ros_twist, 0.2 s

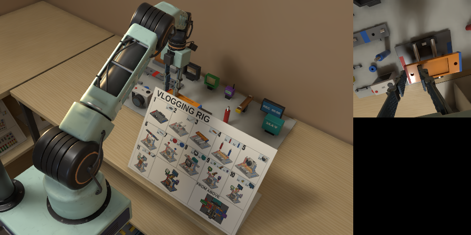R 619 176 107, -12 0 -99, -2 -100 0, 34. Base. Camera -199 -425 912, 60 41 -69, 61 -79 5

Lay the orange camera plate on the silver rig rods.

twist: {linear: {x: -0.003, y: 0.007, z: -0.006}, angular: {x: 0.02, y: -0.01, z: 0.08}}
gripper: {position: 0.001}
cmd_vel: {linear: {x: 0.000, y: 0.000}, angular: {z: 0.00}}
